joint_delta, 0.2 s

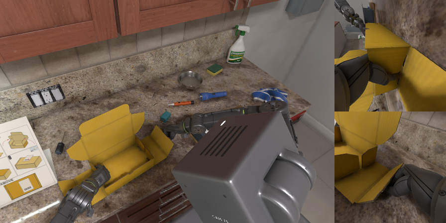R joints 69 60 -102 98 64 -15 44, 526 -205 22, -2 41 -91, 97 24 9, 0, tips 12 36 104, 18 41 105, 3 42 105, -10 42 102, -24 44 92. L joints 43 51 -73 106 37 -24 -36, 531 125 24, 71 3 -70, -4 100 0, 0, tips 14 -35 104, 18 -45 105, 5 -44 104, -11 -43 101, -23 -42 92. Torso joints 837. Base. Camera 43 165 868, 55 -42 -73, -57 -82 4

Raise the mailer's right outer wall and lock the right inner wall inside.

R526501468508561531440500t500499499i501504501m500502500r500503500l500502500 L492497501489491512499500t508466478i498521488m499508497r501503499l499502499 B500500500
